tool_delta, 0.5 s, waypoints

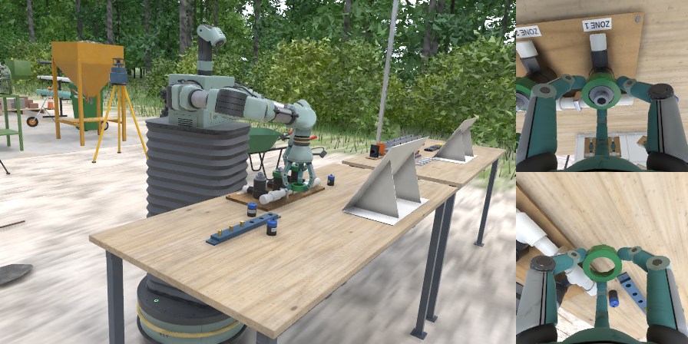R 169 393 1420, 1 100 0, -21 0 -98, 53, tips 0 -34 146, 30 17 146, -31 18 146. L 191 387 1705, 2 100 -2, 22 1 98, 53, tips 0 33 146, 30 -18 146, -30 -17 146. Base. Camera 484, 1 24 97, 100 -6 0

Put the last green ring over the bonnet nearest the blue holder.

R387466436501499368485t500509497i487493496m513492496 L500500502500500500485t500489497i485508495m516510495 B500500500
